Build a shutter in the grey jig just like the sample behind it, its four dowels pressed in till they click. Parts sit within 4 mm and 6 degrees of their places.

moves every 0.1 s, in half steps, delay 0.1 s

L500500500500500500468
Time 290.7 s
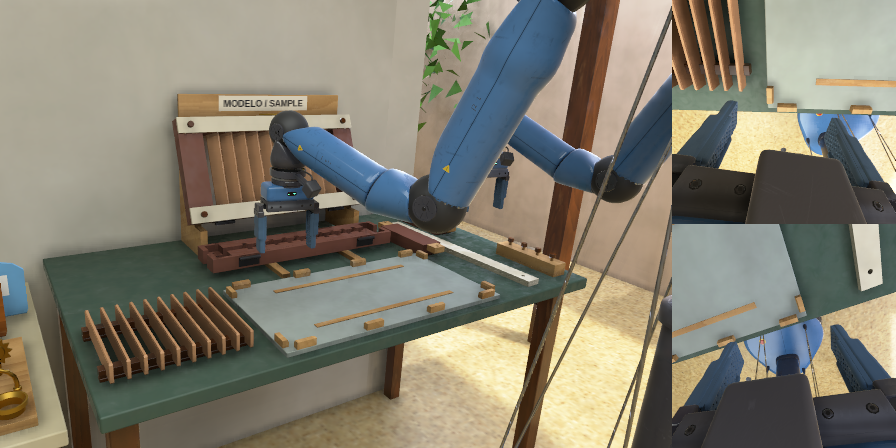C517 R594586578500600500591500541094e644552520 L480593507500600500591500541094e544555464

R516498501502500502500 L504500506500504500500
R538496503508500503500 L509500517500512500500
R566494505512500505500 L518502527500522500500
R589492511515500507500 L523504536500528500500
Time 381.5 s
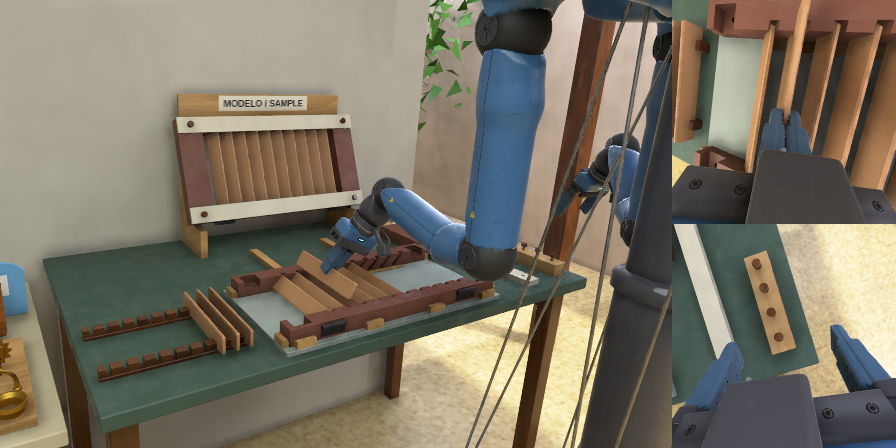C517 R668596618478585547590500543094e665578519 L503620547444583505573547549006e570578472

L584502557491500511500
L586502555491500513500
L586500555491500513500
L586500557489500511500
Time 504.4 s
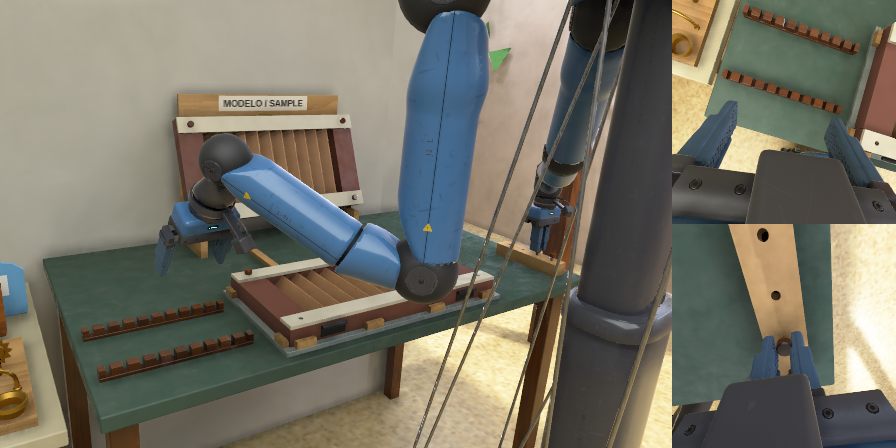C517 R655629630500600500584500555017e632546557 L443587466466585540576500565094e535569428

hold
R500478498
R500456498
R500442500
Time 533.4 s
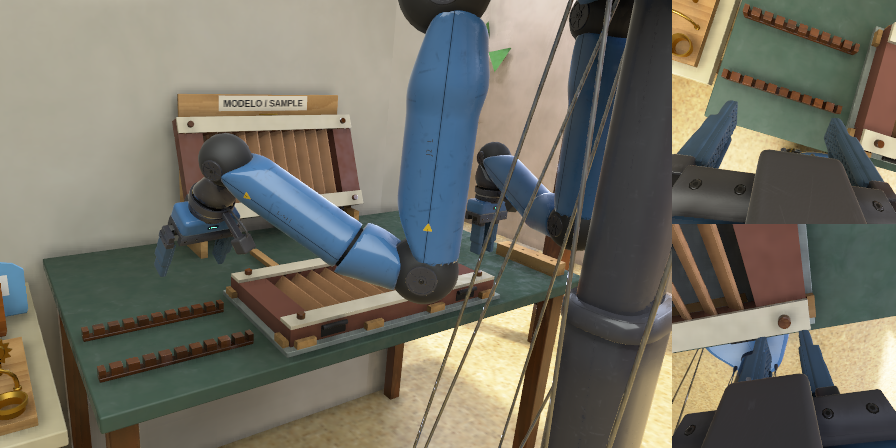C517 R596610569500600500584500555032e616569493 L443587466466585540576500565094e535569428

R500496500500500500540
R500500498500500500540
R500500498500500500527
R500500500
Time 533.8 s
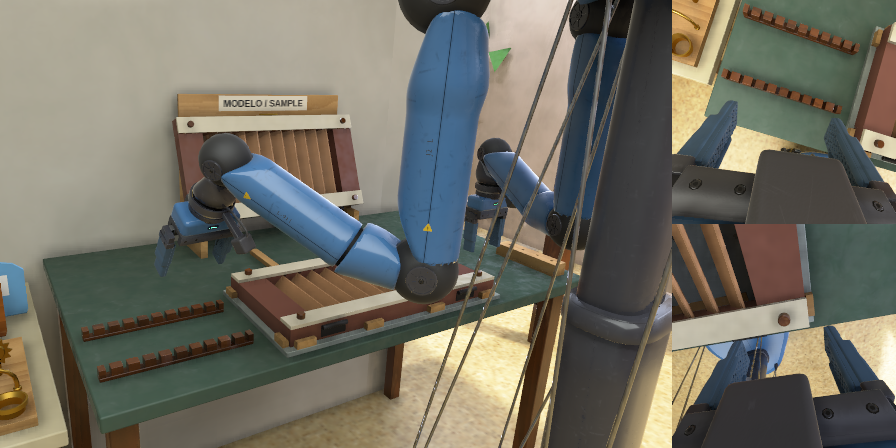C517 R596609569500600500584500555088e616569494 L443587466466585540576500565094e535569428

hold
hold
hold
hold
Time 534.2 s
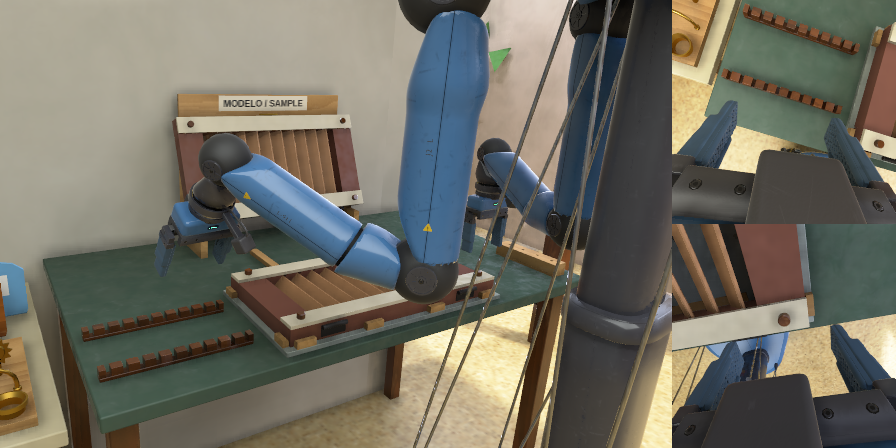C517 R596609569500600500584500555094e616569494 L443587466466585540576500565094e535569428

hold
hold
hold
hold
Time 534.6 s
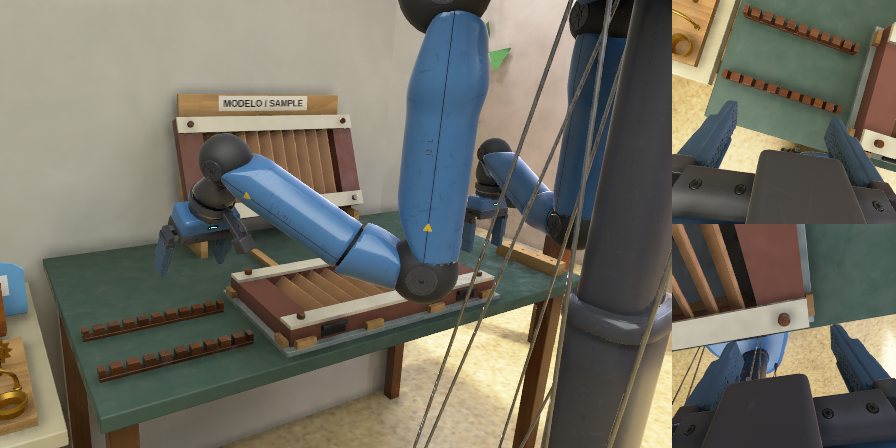C517 R596609569500600500584500555094e616569494 L443587466466585540576500565094e535569428

done
